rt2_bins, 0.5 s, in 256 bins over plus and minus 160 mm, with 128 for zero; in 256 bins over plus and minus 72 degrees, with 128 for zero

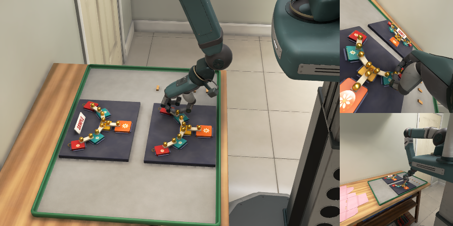R 401 7 39, 0 0 -100, 100 -2 0, 1, tips 18 34 106, 18 57 108, 7 44 68. Base. Camera 317 1045 945, 8 -75 -66, -100 -10 -1

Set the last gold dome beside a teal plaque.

0 129 126 125 128 128 127 255 128 128 128 128 128 128 128 128 128 128 128 128
